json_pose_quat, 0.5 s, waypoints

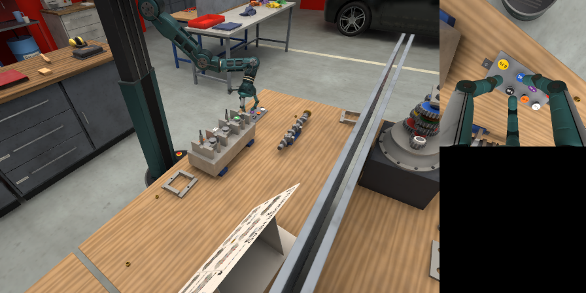R 547 10 72, 0 0 -100, 25 97 0, 42, tips 0 -29 152, 25 14 153, -26 15 152. Base. Camera 791 -1145 799, -26 72 -65, 95 30 -6
{"arm": {"position": [0.547, 0.010, 0.072], "rotation": [0.002, 0.127, 0.992, -0.002], "gripper": 0.042, "thumb": [0.000, -0.029, 0.152], "index": [0.025, 0.014, 0.153], "middle": [-0.026, 0.015, 0.152]}, "base": [0.000, 0.000, 0.000]}

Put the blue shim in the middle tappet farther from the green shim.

{"arm": {"position": [0.544, 0.033, 0.041], "rotation": [0.000, 0.121, 0.993, 0.001], "index": [0.025, 0.015, 0.152], "middle": [-0.025, 0.014, 0.152]}}
